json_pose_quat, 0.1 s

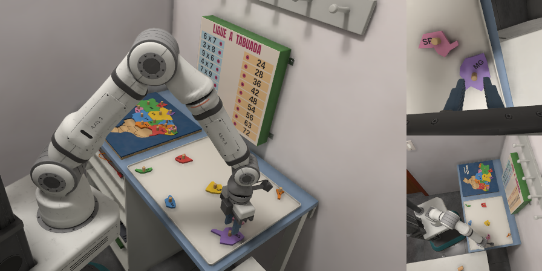R 330 -396 818, 0 0 -100, -50 -87 0, 30. Camera -297 -617 1580, 71 41 -57, 56 -82 10
{"arm": {"position": [0.330, -0.396, 0.818], "rotation": [0.001, -0.966, 0.258, 0.001], "gripper": 0.030}}

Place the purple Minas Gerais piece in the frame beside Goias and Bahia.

{"arm": {"position": [0.330, -0.396, 0.809]}}
